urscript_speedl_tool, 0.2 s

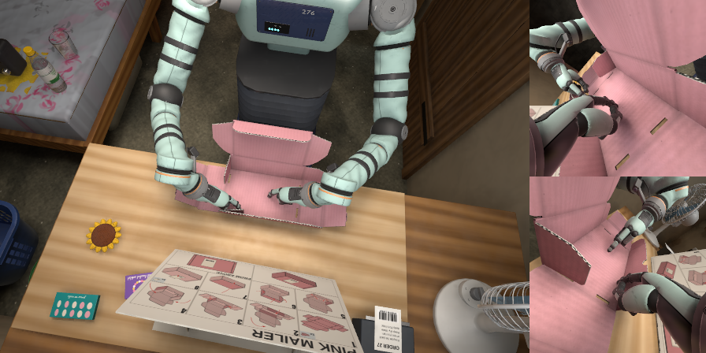R -84 822 262, -5 100 2, 92 6 -38, 0, tips 28 66 79, 25 93 102, 4 34 54. L 106 830 273, 4 100 -1, 99 -4 -15, 0, tips 27 -66 79, 24 -93 101, 4 -33 53. Base. Camera 1600, 4 92 39, 100 -5 0

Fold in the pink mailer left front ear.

speedl(in_tool([0.000, 0.000, 0.000, 0.00, 0.00, 0.00]), a=5) # right
rq_move(255) # right
set_thumb([0.000, 0.000, 0.000]) # right
set_index([0.000, 0.000, 0.000]) # right
set_middle([0.000, 0.000, 0.000]) # right
speedl(in_tool([0.000, 0.000, 0.000, 0.00, 0.00, 0.00]), a=5) # left
rq_move(255) # left
set_thumb([0.000, 0.000, 0.000]) # left
set_index([0.005, 0.005, 0.004]) # left
set_middle([0.000, 0.000, 0.000]) # left
set_base([0.000, 0.000, 0.00])
